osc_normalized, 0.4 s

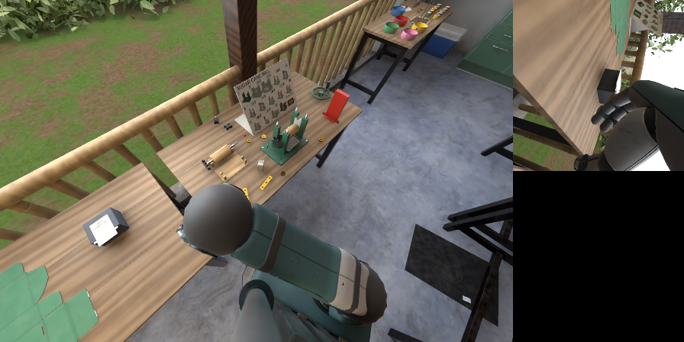R 36 514 869, 49 59 -65, -77 63 0, 45, tips 15 17 124, 21 77 126, 4 77 125. Base. Head 26 61. Camera -1 202 1623, 44 21 -87, 44 -90 0

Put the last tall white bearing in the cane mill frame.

[0.004, 0.003, 0.002, 0.000, 0.000, 0.000, 0.07, 0.000, 0.000, 0.000, 0.000, 0.000, 0.000, 0.000, 0.000, 0.000, 0.003, 0.000, -0.188, 0.000, 0.000]
